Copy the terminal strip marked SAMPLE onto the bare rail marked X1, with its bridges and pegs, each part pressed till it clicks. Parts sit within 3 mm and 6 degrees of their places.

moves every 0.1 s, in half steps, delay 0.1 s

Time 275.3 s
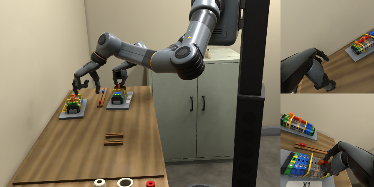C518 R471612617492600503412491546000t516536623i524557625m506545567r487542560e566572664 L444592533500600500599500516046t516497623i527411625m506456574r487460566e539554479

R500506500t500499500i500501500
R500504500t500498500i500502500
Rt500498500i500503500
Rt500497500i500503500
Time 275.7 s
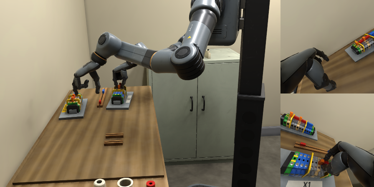C518 R471614617492600503412491546001t516534623i525559625m506545567r487542560e566572664 L444592533500600500599500516046t516497623i527411625m506456574r487460566e539554479

R500492500t501490500i501508500m500499503r500499503
R500484500t501488500m500499505r500499505
R500480500t501493500m500500506r500499505
R502480500t500499500m500500505r500499504
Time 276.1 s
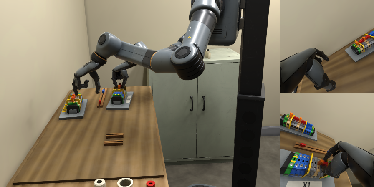C518 R471611616492600503412491546014t517525623i525566625m506544570r487541563e566572664 L444592533500600500599500516046t516497623i527411625m506456574r487460566e539554479

R512484500
R522492498m500500502
R526498496
R522500494
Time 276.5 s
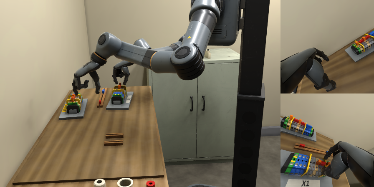C518 R474609616492600503412491546014t517525623i525567625m506544574r487540566e568573665 L444592533500600500599500516046t516497623i527411625m506456574r487460566e539554479

R514504496
R504510498
R500512500
R500512500e498498504
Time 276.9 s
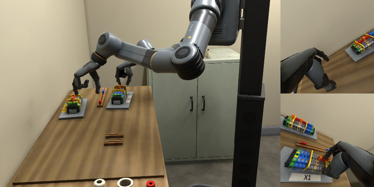C518 R477610616492600503412491546014t517526623i525567625m506544575r487540566e569573665 L444592533500600500599500516046t516497623i527411625m506456574r487460566e539554479

R502514500
R504520498
R504524498
R504528498
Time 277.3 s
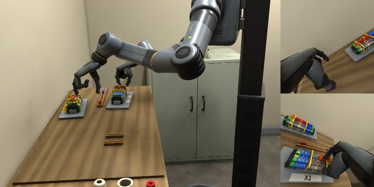C518 R477611615490599504412489546014t517526623i525568625m506544575r487540566e569573666 L445592533499600500599501516046t516497623i527411625m506456574r487460566e539554479

R504528498i500499499
hold
Ri500498500
Ri500497500
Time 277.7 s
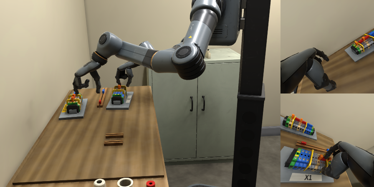C518 R477611615488599504412488546015t517526623i526569624m506544575r487540566e570573666 L445592533499600500599501516046t516497623i527411625m506456574r487460566e539554479

Ri500497501
R502524500t500495501i500502501
R502514498t500493501i500505501
R500502498t500494500i500506500
R490478492500498492500i500505501
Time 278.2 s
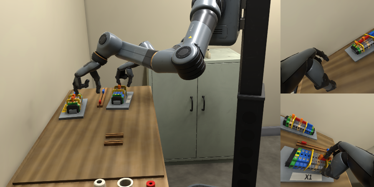C518 R478611615490599504412490546021t517520624i526571625m506544575r487540566e569574666 L445592533499600500599501516046t516497623i527411625m506456574r487460566e539554479

R474454484500496494500i500505501
R448454465498494494500i500501500
R427474449498492492500e427466453
R413498443496490492500i500499499 L500500500
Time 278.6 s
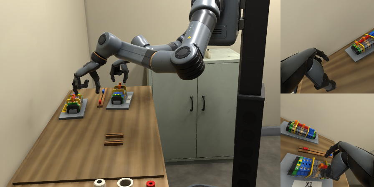C518 R468603608495600502410494542024t516519623i526575625m506544575r487540566e558569659 L444592533499600500599501517046t516497623i527411625m506456574r487460566e539554479

R413520443496490494500i500499500
R423546449498490494500
R438560459498492496500
R464560476498496498500e474476462
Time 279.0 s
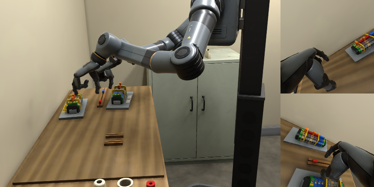C518 R451612597501600501407500536023t517519623i526574625m506544575r487540566e547562645 L444592533500600500599500517046t516497623i527411625m506456574r487460566e539554479

R484550490e484482486
R494528500e492490500
R498510500
hold
